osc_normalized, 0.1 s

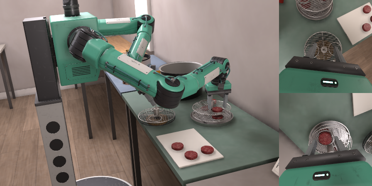R 649 -304 90, 2 9 -100, -98 21 0, 63. L 391 -155 112, 45 -35 -82, -62 -78 -1, 60. Base. Camera -40 -1515 677, 23 91 -34, 96 -28 -8

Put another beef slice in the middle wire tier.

[-0.076, -0.102, -0.018, -0.011, 0.009, 0.001, -0.14, 0.000, 0.000, 0.000, 0.000, 0.000, 0.000, -0.08, 0.000, 0.000, 0.000]
